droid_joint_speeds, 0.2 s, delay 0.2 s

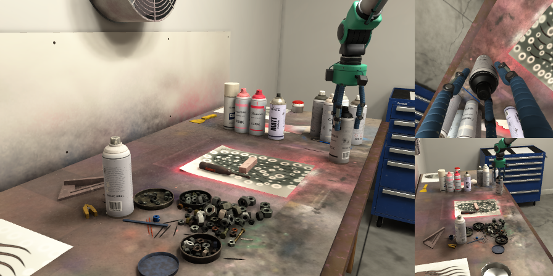R joints 14 43 25 60 0 52 -46, 895 -215 132, 0 0 -100, -53 85 0, 72. Torso joints 279. Camera -89 529 433, 92 -26 -29, -27 -96 1

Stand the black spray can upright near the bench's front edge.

[0.00, -0.02, 0.00, 0.01, 0.00, 0.01, 0.00, 0.24, 0.000]
